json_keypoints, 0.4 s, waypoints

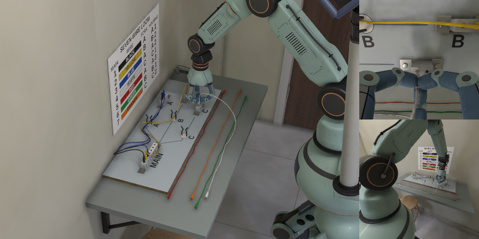R 477 -165 58, -1 1 -100, -49 -87 0, 3, tips 0 -11 132, 6 3 130, -8 6 133. Base. Camera -9 1444 1254, 26 -75 -61, -94 -34 2
{"arm": {"points": [478.2, -165.9, 178.2, 482.8, -155.4, 58.2, 471.7, -175.2, 58.2], "thumb": [0.0, -10.8, 132.2], "index": [6.1, 3.5, 130.4], "middle": [-7.8, 6.5, 132.5]}, "base": [0.0, 0.0, 0.000]}

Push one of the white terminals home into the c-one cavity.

{"arm": {"points": [480.8, -167.0, 174.2, 484.7, -157.7, 54.2, 474.9, -175.2, 54.2], "thumb": [0.0, -6.0, 129.4], "index": [2.8, 1.4, 127.5], "middle": [-0.8, 0.5, 127.5]}}
